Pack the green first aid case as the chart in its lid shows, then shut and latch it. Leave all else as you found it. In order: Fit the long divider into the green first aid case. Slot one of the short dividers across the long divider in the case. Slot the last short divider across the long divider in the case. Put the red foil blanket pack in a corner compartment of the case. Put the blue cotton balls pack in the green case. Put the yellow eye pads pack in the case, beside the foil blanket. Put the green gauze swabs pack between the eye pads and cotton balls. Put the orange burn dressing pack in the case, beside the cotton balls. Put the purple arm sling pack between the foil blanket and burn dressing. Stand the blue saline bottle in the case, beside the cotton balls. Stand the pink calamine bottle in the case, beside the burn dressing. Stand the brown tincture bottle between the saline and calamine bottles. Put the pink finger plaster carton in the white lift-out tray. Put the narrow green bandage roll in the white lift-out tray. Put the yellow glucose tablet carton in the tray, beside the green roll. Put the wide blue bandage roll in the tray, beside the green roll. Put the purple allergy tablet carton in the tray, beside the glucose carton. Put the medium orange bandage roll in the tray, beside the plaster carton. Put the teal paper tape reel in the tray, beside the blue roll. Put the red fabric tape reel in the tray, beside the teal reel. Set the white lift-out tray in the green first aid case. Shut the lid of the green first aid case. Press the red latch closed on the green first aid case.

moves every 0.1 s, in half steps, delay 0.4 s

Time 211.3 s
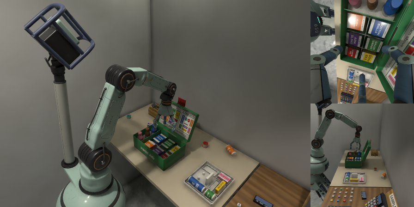C531 R509689501493598484589514544105t500439647i552530646m448530647e461587453

R438500607498478509500
R438502607498478509500
R439504605501476508500
R449514600501474508500
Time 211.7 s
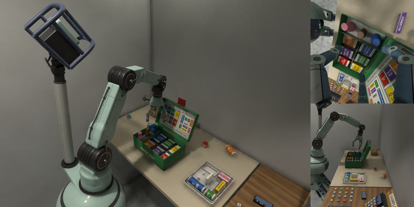C531 R494689527491598480577519561105t500439647i552530646m448530647e459595469

R476546578498472512500
R509582550498470512500
R535596520500474510500
R545590498501480508500
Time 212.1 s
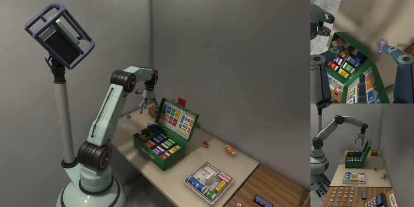C531 R482690548489597478565524572105t500439647i552530646m448530647e458605482

R533570491501488506500
R516550492500494503500
R505528497
hold
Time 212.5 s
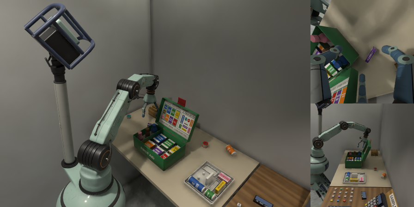C531 R486709556486595473545530584105t500439647i552530646m448530647e462625496

R500500500501500498500
hold
hold
R501516498500498500500
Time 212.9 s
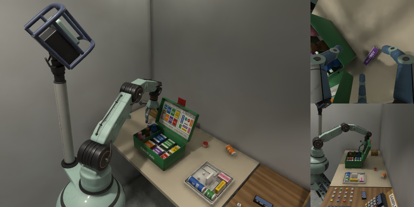C531 R488716555485595473543531585105t500439647i552530646m448530647e464628497

R502534497498496499500
R501542496
R499542494500498500500t500503500i499499500
R499538494t500507500i494497500m504497500
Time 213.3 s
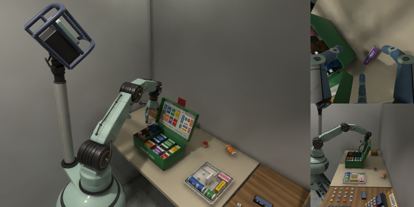C531 R488717555486595473542530585105t500439647i552530646m448530647e464628497

R500530497t500502500i498499500m502499500
R500518497t500503500i496498500m504498500
Rt500498500i502501500m500500499
R500500500
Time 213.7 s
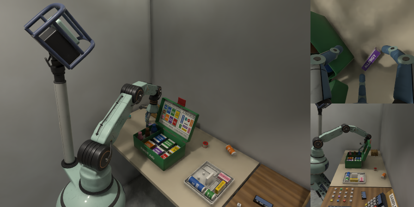C531 R488726554487595472541531586102t500442647i551529646m448530647e465632498

Rt500503500i495497500m504498500
Rt500502500i499499500m501499500
Rt500504500i494496500m506496500
Rt500503500m504498500
Rt500509500i496497500m505498500
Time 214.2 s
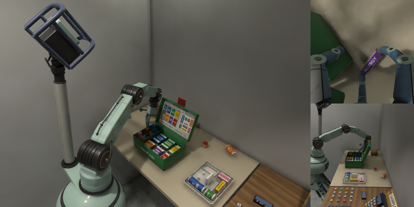C531 R488729554487595472541531586099t500443647i550529647m450529646e465633499

Ri496498500m505498500
Rt500504500i500501500m501500500
Ri497499500m503499500
Rt500503499i492496499m507496499
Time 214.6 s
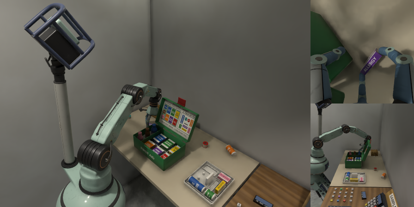C531 R488729554487595472541531586088t500447647i545526647m455526646e465633499

Ri491495499m508496499
Rt500505499i490495499m509495499
Rt500503500
hold
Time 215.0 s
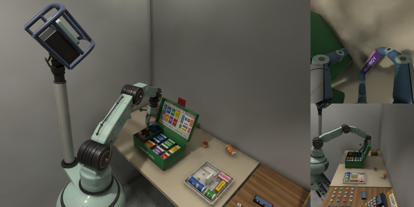C531 R488729554487595472541531586084t500453647i545525647m456525646e465633499

Rt500497501i496501501m505501501
hold
Ri495502500m506502500
Ri493501500m507500500
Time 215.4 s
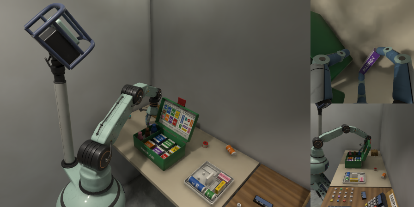C531 R488729554487595472541531586077t500458646i543522646m457522646e465633499

Rt500499500m508500500
Ri492500499
R500484503i491499499m509499499
R499460504i490499499
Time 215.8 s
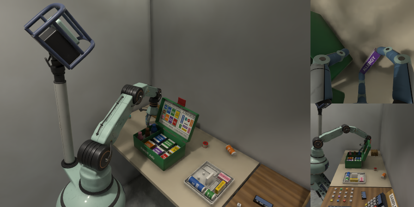C531 R488729554487595472541531586080t500455647i544524647m457524647e465633499

R492436507501506498500i490498499m510498499
R481420508500514497500i489498499m511498499
R470404512501522496500
R462392513502528494500i488498498m512497498
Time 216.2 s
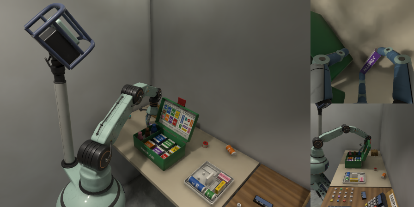C531 R488727554487595472541531586081t500454647i543524647m457524647e465632499

R472390493503536492500i487497498
R492390468506544492500m513497498
R524420437505542494500i487497498
R556458414504538495500i486497498m514498498
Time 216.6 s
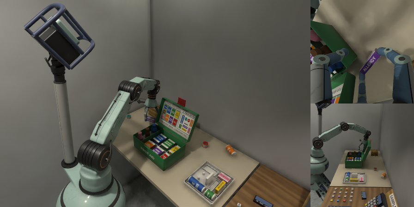C531 R484710556486596474550529582080t500454647i543524647m457524647e462624495

R572486406502534497500m515497498
R578494401502534497500i485497498
R577498400502532497500i484497498m516497498
R576500402501530498500
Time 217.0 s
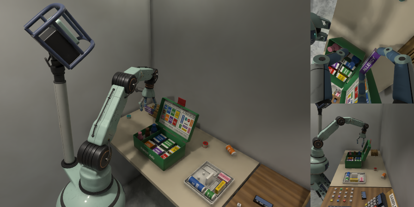C531 R484687548485598483576522562080t500454647i543523646m457523647e460603479

R577500403501530498500i483497498m517497498
R576500404501530498500
R578500401501530498500i482497498m518497498
R577500403501530498500
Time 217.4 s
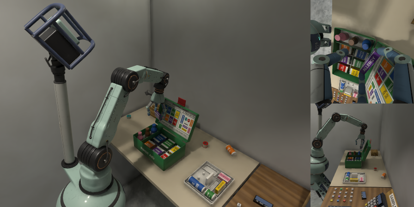C531 R499686528484598489588519543079t500454647i543523646m457523647e463596467

R576500404501530498500i481497497m519497497
R577500403501530498500
R577500403500532500500i480496497m520497497
R577500403502532501500
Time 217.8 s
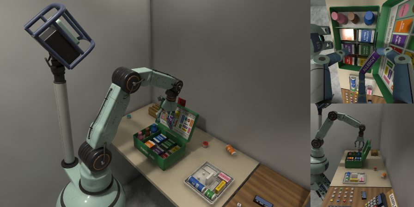C531 R516686507483598495596518522079t500454647i542523646m458523647e467591456

R578500401502530501500i479496497m521497497
R577500403502530501500
R577500403500530503500m522497497
R577500403500530503500i478496497
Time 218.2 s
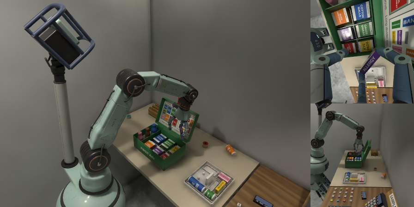C531 R535686482482598502598518495079t500454647i542523647m458523647e475592446

R578502401500532503500i478496496m523497496
R577502400500532503500i477496496
R572520406500534503500
R565548419501536506500m524496496
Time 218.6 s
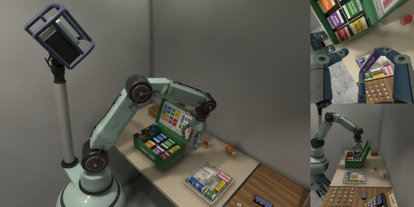C531 R552686461481598508594521473079t500454647i542523647m458523647e485597438

R546580442502536507500i476496496
R522606472501534506500m525496496
R506610492499528504500i475496495m525496495
R501598498500522503500m526496495
